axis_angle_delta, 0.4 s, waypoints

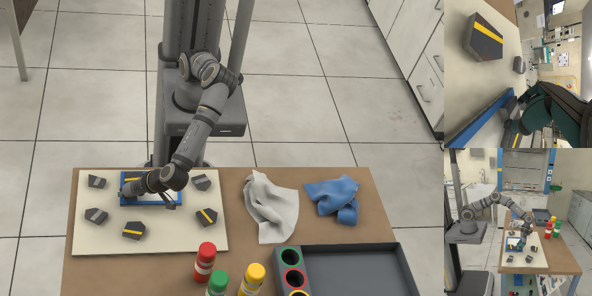R 470 -216 38, -53 -8 -84, 17 -99 -1, 19, tips 12 17 105, 13 60 105, 5 38 52. Base. Camera 1385 -203 1302, -65 17 -75, 10 99 13

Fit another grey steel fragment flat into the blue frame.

position: 0.0 -0.1 0.2; rotation: 0.08 -1.00 0.02 0.9; gripper: 2.0; thumb: 0.0 -0.1 0.0; index: 0.0 0.1 0.0; middle: 0.0 0.0 0.1
